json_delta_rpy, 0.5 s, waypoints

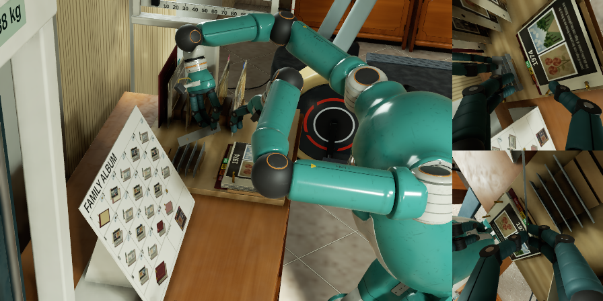R 473 -295 128, -25 40 -88, 58 -67 -46, 0, tips 0 -7 145, 12 7 146, -12 7 146. L 397 -197 150, 30 -43 -85, -59 61 -52, 56, tips 0 44 146, 12 -30 147, -12 -29 147. Base. Camera 691 1389 1104, -13 -84 -53, -99 12 5

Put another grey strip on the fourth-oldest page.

{"right": {"position": {"x": -41.1, "y": 21.2, "z": 13.2}, "rotation": {"roll": 6.9, "pitch": 9.3, "yaw": -12.7}, "thumb": {"thumb_x": 0.0, "thumb_y": 20.7, "thumb_z": -12.1}, "index": {"index_x": 0.0, "index_y": -16.3, "index_z": -8.4}, "middle": {"middle_x": 0.0, "middle_y": -17.8, "middle_z": -8.8}}, "left": {"position": {"x": 42.1, "y": -6.8, "z": 9.1}, "rotation": {"roll": -8.6, "pitch": -10.8, "yaw": -12.0}, "grip": 0.27, "thumb": {"thumb_x": 0.0, "thumb_y": -15.0, "thumb_z": -0.9}, "index": {"index_x": 0.0, "index_y": 8.8, "index_z": -1.0}, "middle": {"middle_x": 0.0, "middle_y": 8.2, "middle_z": -1.0}}}
